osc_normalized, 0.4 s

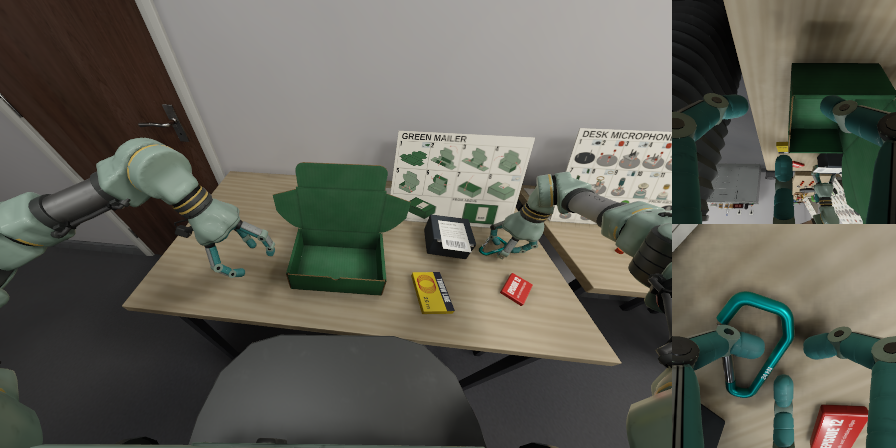R 554 -526 808, -1 0 -100, -95 -32 1, 37, tips 0 -26 133, 23 13 133, -23 13 132. L 406 188 972, -3 -42 -91, 89 39 -22, 70, tips 0 43 145, 37 -21 146, -37 -22 145. Base. Head 1 45. Camera 108 0 1377, 70 1 -71, 1 -100 0

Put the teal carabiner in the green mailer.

[0.000, -0.001, -0.013, 0.000, 0.000, 0.000, 0.57, 0.000, 0.025, 0.000, -0.026, -0.014, 0.000, 0.025, -0.012, 0.000, -0.003, 0.001, 0.001, 0.000, 0.000, 0.000, 0.01, 0.000, 0.000, 0.000, 0.000, 0.000, 0.000, 0.000, 0.000, 0.000, 0.000, 0.000, 0.000, 0.000, 0.000]
